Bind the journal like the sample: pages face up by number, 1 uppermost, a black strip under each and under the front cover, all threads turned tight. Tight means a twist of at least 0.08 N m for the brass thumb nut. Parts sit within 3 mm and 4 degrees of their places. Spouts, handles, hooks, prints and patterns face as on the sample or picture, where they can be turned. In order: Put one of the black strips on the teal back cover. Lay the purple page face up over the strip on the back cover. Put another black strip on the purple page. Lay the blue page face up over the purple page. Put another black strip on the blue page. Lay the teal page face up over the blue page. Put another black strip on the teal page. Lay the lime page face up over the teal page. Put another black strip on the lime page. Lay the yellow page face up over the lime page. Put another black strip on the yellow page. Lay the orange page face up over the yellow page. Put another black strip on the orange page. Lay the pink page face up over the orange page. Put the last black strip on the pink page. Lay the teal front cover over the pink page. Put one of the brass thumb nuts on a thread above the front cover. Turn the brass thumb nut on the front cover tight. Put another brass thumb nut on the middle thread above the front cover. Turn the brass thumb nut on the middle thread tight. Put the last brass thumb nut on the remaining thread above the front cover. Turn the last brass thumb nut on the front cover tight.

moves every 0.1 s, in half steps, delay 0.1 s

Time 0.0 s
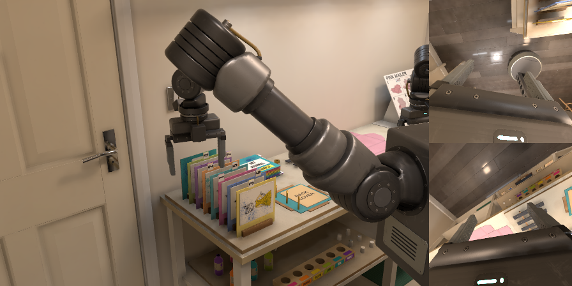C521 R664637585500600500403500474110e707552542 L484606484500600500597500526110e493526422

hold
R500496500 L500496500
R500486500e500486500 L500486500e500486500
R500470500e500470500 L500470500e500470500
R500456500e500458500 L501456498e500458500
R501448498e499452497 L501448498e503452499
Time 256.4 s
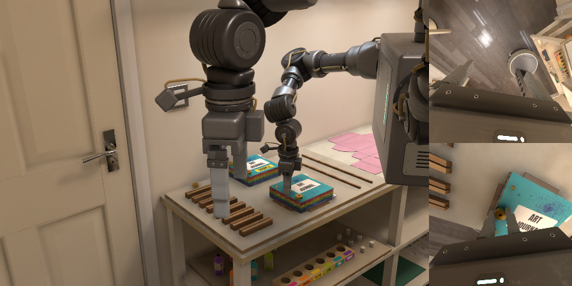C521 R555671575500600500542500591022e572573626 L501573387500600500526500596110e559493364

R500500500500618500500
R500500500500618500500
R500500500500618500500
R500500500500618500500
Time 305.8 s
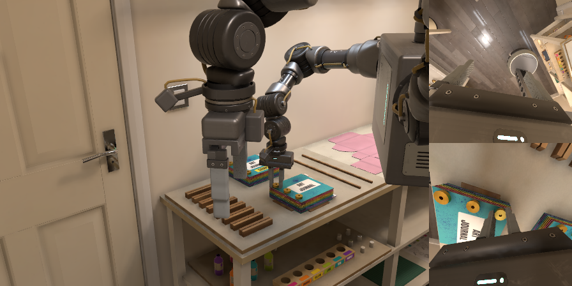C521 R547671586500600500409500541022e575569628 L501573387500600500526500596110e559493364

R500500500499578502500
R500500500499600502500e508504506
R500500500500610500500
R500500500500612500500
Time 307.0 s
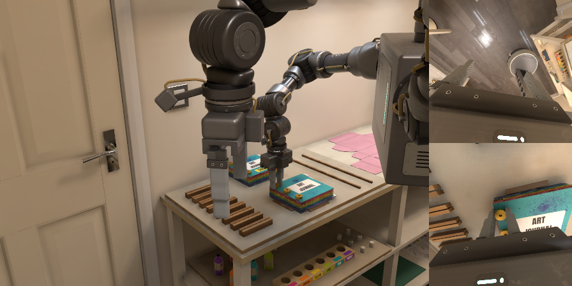C521 R547672586500600500587500549022e579574630 L501573387500600500526500596110e559492364

R500500500500614500500
R500500500500614500500
R500500500500614500500
R500500500500614500500e505504503
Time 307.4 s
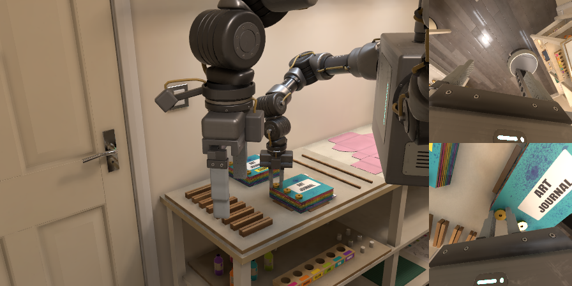C521 R547672586500600500596500471022e580577630 L501573387500600500526500596110e559492364

R500500500500614500500
R500500500500610500500
R500500500500592500500
R500500500500568500500
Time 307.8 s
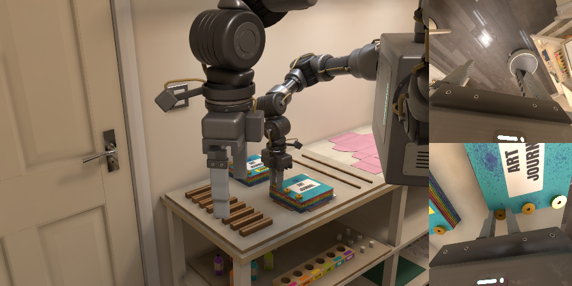C521 R547672586500600500548500412023e581578630 L501573387500600500526500596110e559493364

R503500499500540500500
hold
hold
R501500498
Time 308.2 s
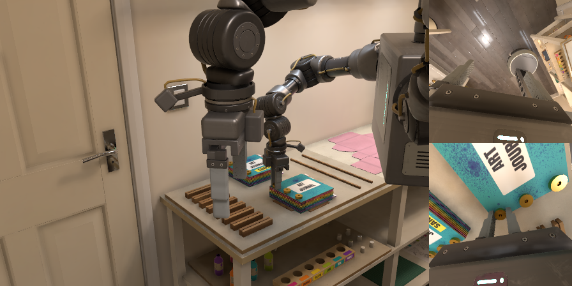C521 R547672586500600500526500404023e581579630 L501573387500600500526500596110e559492364

R501500498500502500513
hold
hold
hold
R500498500
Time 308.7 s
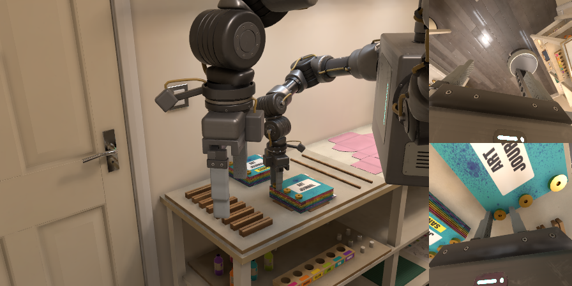C521 R547672586500600500526500403036e581579630 L501573387500600500526500596110e559492364

R500490500e496484502
R499478502e492472502
R493460503e489454505
R486444507e489444505
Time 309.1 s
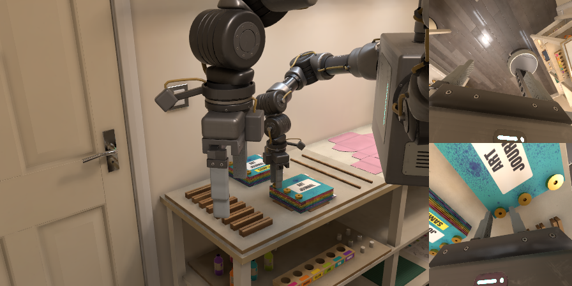C521 R547669586500600500526500403036e580577630 L501573387500600500526500596110e559492364

R471432514e488432504
R461430522500500500540e489428502
R453432526500500500540e483432496
R451438527500500500540e487436491
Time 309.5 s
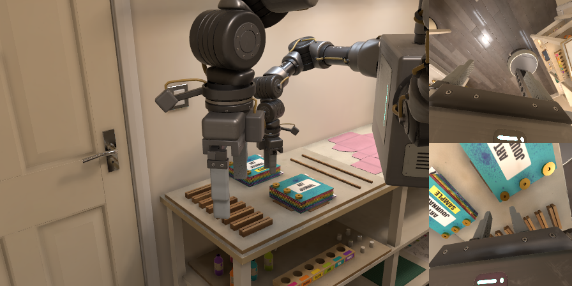C521 R541655589499600500526500403046e578564631 L501573387500600500526500596110e560493364

R457450524500500500540e488448492
R472466517501500498540
R484480509500500500528
R493492503
